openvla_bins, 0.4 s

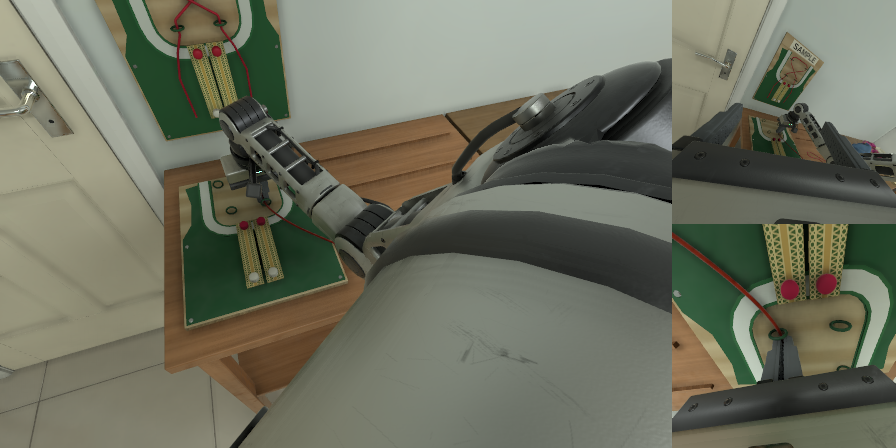R -159 -62 704, -5 50 87, -92 31 -24, 3. L -339 62 199, 9 -74 67, 94 -15 -29, 110. Base. Head -52 52. Camera 1342, 0 -62 -79

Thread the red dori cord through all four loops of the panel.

113 123 131 128 98 89 0 128 128 128 128 128 128 255 128 128 128 128 128
